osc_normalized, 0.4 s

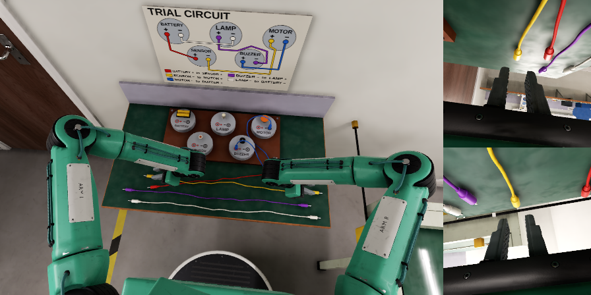R 492 -305 51, 0 -76 -64, 100 -1 0, 22. L 496 272 51, 0 77 -64, -100 1 1, 22. Camera 167 -13 1047, 42 5 -91, 10 -100 -1

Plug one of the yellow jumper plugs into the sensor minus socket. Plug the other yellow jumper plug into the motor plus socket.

[0.004, -0.125, -0.178, 0.000, 0.000, 0.000, 0.60, 0.007, 0.145, -0.180, 0.004, -0.009, 0.048, 0.60]
